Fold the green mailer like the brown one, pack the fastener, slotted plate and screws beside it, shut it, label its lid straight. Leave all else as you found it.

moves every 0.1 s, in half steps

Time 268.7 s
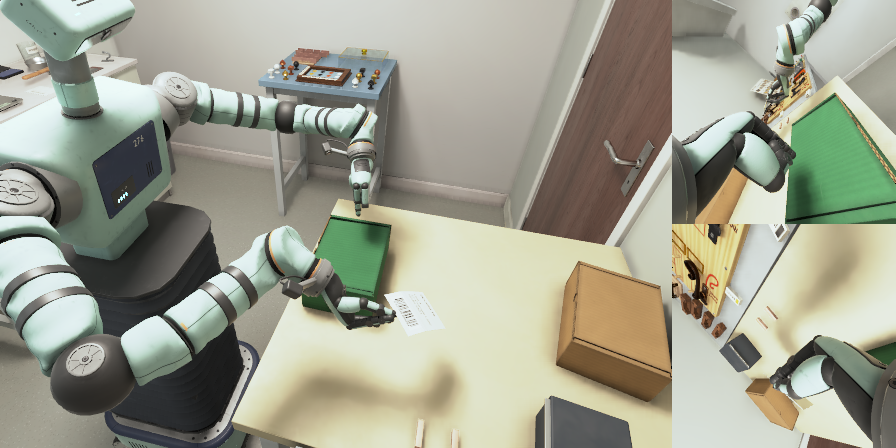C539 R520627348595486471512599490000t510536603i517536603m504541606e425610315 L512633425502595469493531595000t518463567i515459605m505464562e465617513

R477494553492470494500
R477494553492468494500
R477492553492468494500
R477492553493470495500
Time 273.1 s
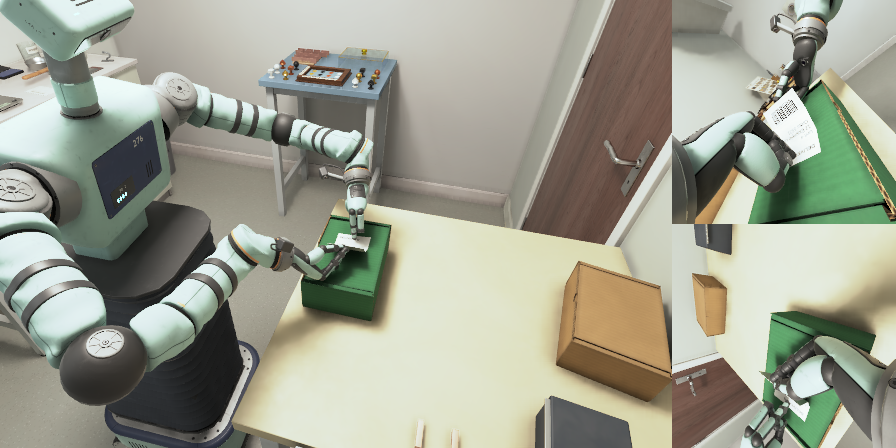C539 R502637397581488557532591473000t510536603i518540605m503543606e428609317 L510647420503595469493531595000t518463567i515460605m505464562e463625510

Rt502500500m501498499
hold
Rt502499500i501502500m500499499
R499496498t501495501i502507502m500504500
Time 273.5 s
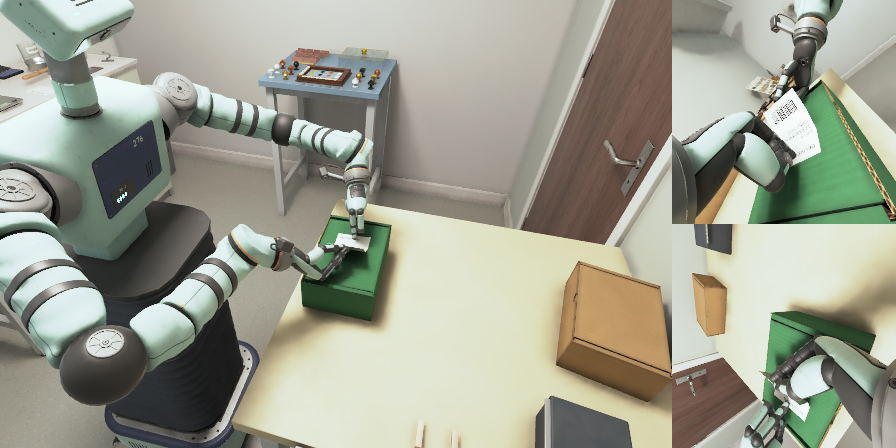C539 R502637397581488557532591473000t510536603i518539605m503543605e428609317 L510647420503595469493531595000t518463567i515460605m505464562e463625510

R499494498t501490501i501513502m500509500
R497494497t501489501i501515502m500510500
R495494488t501493501i500513501m500507500
R493494480
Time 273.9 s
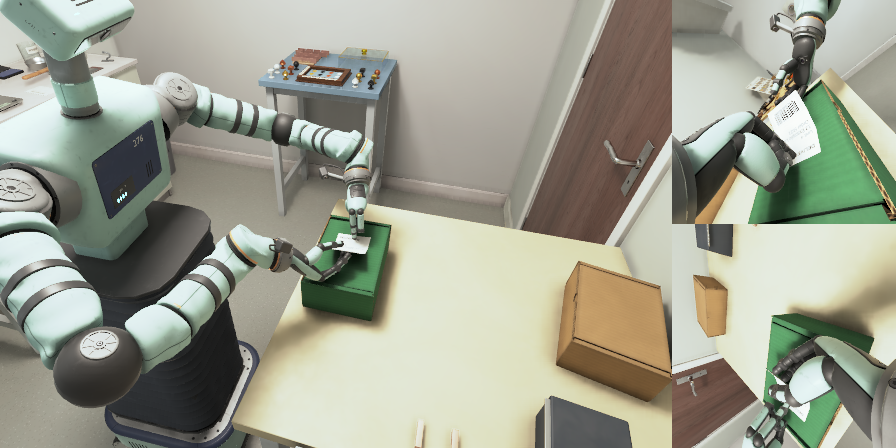C539 R502637395581488557532591473015t511526604i519554607m503553605e427608316 L510647420503595469493531595000t518463567i515460605m505464562e463625510

R491490468i499501498
R485486455t501500500
R483482449t501501500i499498499
R483478446
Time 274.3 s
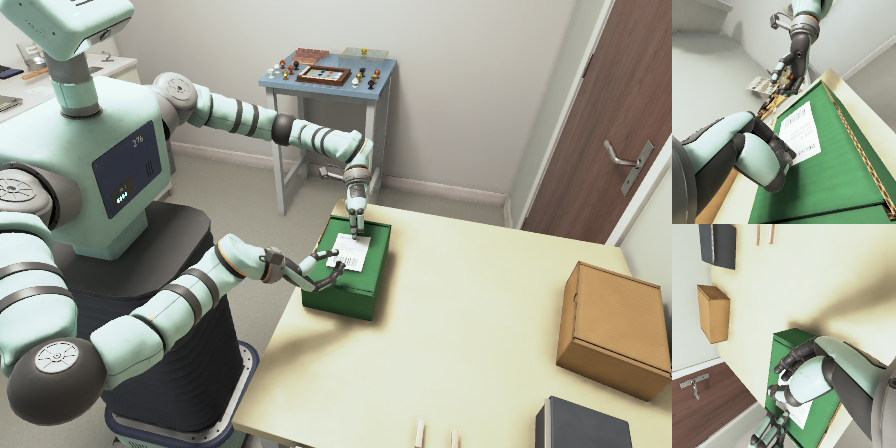C539 R499634387581488557532591473015t512525604i518553605m503553605e420604309 L510647420503595469493531595000t518463567i515460605m505464562e463625510

R485474445
R485474445
R485474448
R485472448
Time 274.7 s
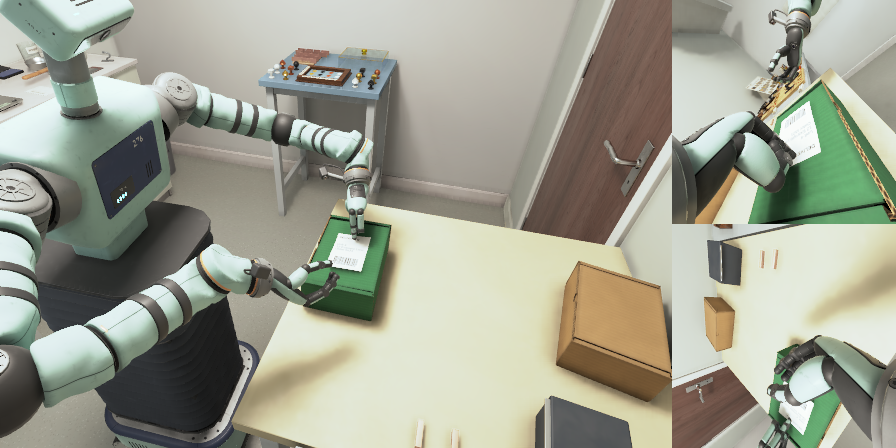C539 R496629373581488557532591473014t512526604i518553605m503553605e411596302 L510647420503595469493531595000t518463567i515460605m505464562e463625510

R485470448 Li499501499
R485470448
R488476461 Li499500500
R493488482 Li500501499
